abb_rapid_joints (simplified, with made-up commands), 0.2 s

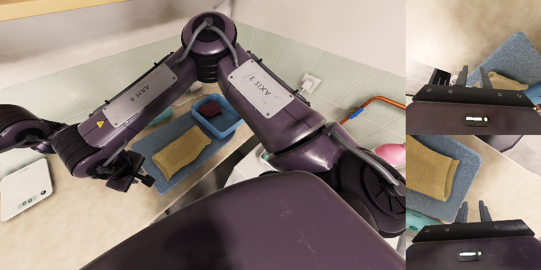R joints 107 -5 -105 103 -71 2 154, 372 100 1003, 18 3 -98, -68 72 -10, 26. L joints 114 45 -126 106 -57 28 16, 444 158 1002, -16 -30 -94, 70 -70 10, 26. Torso joints 791. Base. Camera 121 -34 1491, 51 -27 -82, -47 -88 0
T_ROB_R: MoveAbsJ [107.2,-5.5,-105.3,102.6,-71.4,2.2,154.1], v10, fine, tool0;
T_ROB_R: g_MoveTo 25.6;
T_ROB_L: MoveAbsJ [114.3,45.3,-125.6,106.4,-57.3,28.0,15.6], v10, fine, tool0;
T_ROB_L: g_MoveTo 25.5;
Set_torso [790.7];
Set_base [0.0,0.0,0.0];

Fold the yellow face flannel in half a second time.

T_ROB_R: MoveAbsJ [107.1,-5.5,-105.4,102.5,-71.4,2.2,154.0], v100, fine, tool0;
T_ROB_L: MoveAbsJ [114.3,45.3,-125.7,106.2,-57.3,28.1,15.5], v150, fine, tool0;
Set_base [-8.8,17.8,-5.6];
